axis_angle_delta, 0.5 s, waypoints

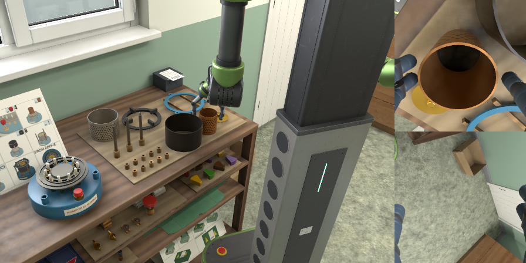R 212 -216 226, 55 3 -84, 84 5 55, 126, tips 0 -75 146, 12 74 147, -12 74 147. L 401 145 91, 0 1 -100, 43 90 1, 98, tips 0 58 146, 12 -57 147, -12 -57 147. Base. Camera -818 644 909, 77 -29 -57, -33 -94 3

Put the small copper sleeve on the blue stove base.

right position: 0.0 0.0 0.0; index: 0.0 0.0 0.0; middle: 0.0 0.0 0.0
left position: 0.0 0.0 0.0; gripper: 7.9; thumb: 0.0 -1.0 0.0; index: 0.0 1.0 0.0; middle: 0.0 0.9 0.0
